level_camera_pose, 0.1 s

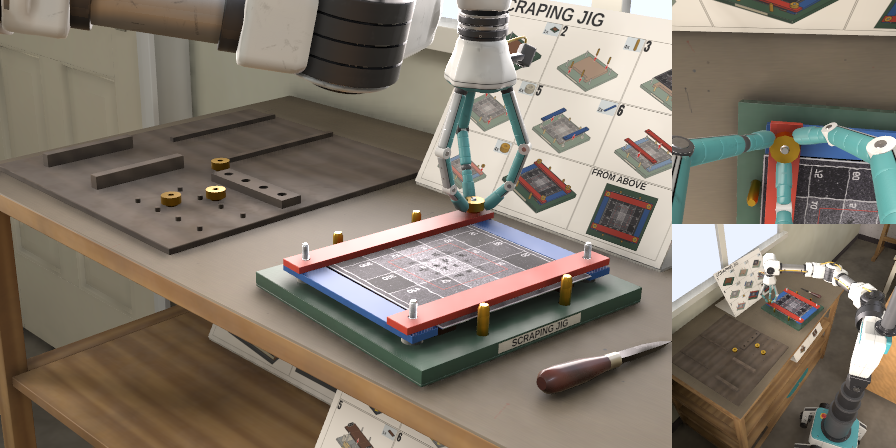R 171 447 1249, 0 100 0, 19 0 -98, 21, tips 0 -16 198, 16 7 199, -15 9 199. Base. Camera 508, 0 36 93, 100 0 0
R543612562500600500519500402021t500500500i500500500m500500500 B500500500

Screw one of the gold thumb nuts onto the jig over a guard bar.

R543612562500600500518500402022t500499500i501501500m499501500
